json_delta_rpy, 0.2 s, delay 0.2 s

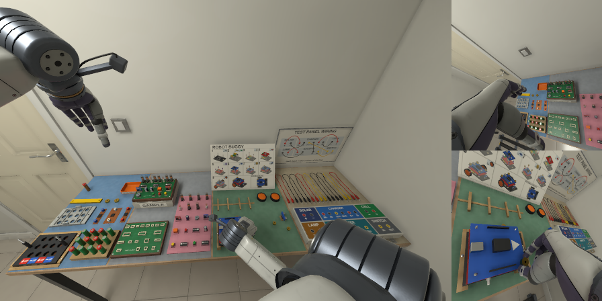R 347 -313 92, -1 0 -100, 31 -95 0, 6, tips 15 32 124, 16 61 126, 6 44 68, -10 40 60, -21 40 54. L 616 -6 588, 0 0 -100, -100 0 0, 96, tips 15 12 123, 21 -106 124, 4 -106 125, -13 -107 122, -28 -104 102. Base. Camera 123 -51 788, 65 -50 -57, -60 -80 0

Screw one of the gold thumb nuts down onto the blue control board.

{"right": {"position": {"x": 0.5, "y": 0.1, "z": 0.1}, "rotation": {"roll": 0.0, "pitch": -0.2, "yaw": 24.1}, "grip": 0.11}}
